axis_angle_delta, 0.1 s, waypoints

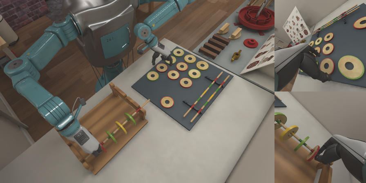R 661 -426 105, 0 0 -100, 99 12 0, 0, tips 16 37 124, 16 56 125, 6 44 67. L 472 92 48, 0 0 -100, -73 -68 0, 52, tips 15 -1 125, 15 -92 126, 6 -44 74. Base. Camera 921 -379 742, -47 30 -83, 62 78 -7

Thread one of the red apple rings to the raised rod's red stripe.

right position: 0.0 0.0 0.0; rotation: -0.86 0.00 -0.51 0.2; gripper: 0.1; thumb: 0.0 0.5 -0.2; index: 0.1 -0.5 -0.2; middle: 0.0 0.0 0.0
left position: 0.0 -0.1 0.1; gripper: 5.2; thumb: 0.0 0.0 0.0; index: 0.0 0.0 0.0; middle: 0.0 0.0 0.0
base: 0.0 0.0 0.0
